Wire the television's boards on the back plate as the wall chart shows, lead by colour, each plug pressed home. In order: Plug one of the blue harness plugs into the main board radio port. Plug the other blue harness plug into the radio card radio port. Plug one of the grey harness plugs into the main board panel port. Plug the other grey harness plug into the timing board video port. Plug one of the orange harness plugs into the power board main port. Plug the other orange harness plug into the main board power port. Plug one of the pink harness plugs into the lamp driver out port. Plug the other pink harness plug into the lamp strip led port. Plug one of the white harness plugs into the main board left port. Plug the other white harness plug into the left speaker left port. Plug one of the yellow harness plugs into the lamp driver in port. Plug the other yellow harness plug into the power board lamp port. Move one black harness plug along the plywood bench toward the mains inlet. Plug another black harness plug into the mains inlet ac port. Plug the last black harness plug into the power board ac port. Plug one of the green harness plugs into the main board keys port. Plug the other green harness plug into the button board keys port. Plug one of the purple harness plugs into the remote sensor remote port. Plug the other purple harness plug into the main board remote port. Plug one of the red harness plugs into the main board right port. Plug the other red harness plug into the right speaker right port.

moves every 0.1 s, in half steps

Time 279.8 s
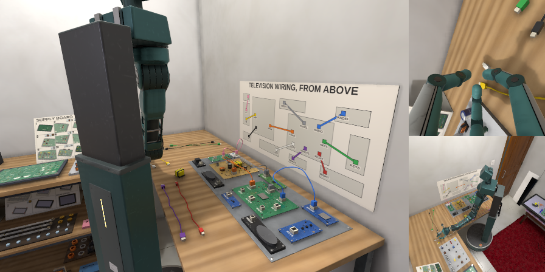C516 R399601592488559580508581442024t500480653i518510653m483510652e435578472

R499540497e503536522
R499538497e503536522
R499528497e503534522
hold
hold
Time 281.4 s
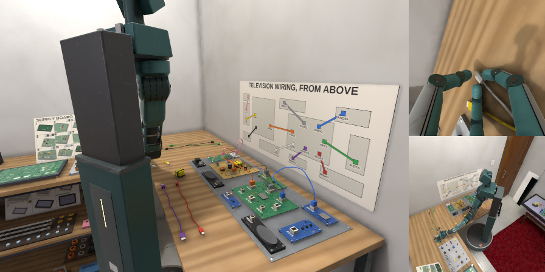C516 R397616603488558581509581443023t500481653i517510653m483510652e430581484

hold
hold
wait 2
Rm500500501
R496496492
hold
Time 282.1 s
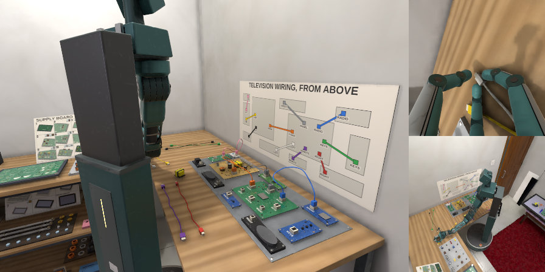C516 R397617604488558581509581443022t500481653i517510652m484509653e430580486

hold
Rt500503500i498499500m503499500
Rt500506500i496498500m505497500
Ri496498500
Rt500506500i496498500m505497500
Rt500506500i501500500m501500500
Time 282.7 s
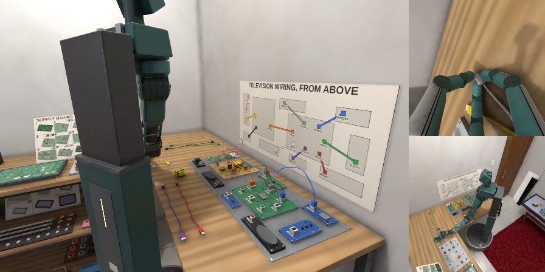C516 R397617604488558580509581443013t500487653i514508653m487507653e430580486

Rt500506500m500500499
Rt500506500
Rt500503498i495497498m506497497
Rt500510493i484491491m517490490
Rt500518487i473484481m529483480
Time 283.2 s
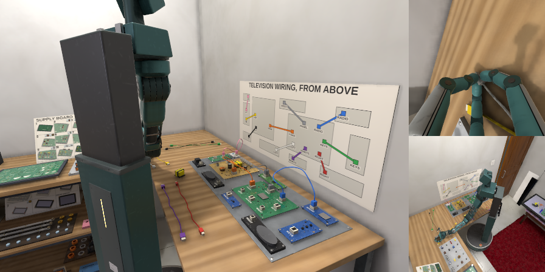C516 R397617604488558580509581442005t500496651i513507652m489507652e430580486

Rt500523483i466480471m535480470
Rt500519486
Rt500517487
Rt500516488i466481471m534481470
Ri466481471m534481470
Ri466481471m535481470
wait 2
R498492493t500515489i465481470m535481469
Ri465481470m535481469
Ri465481470m535482469
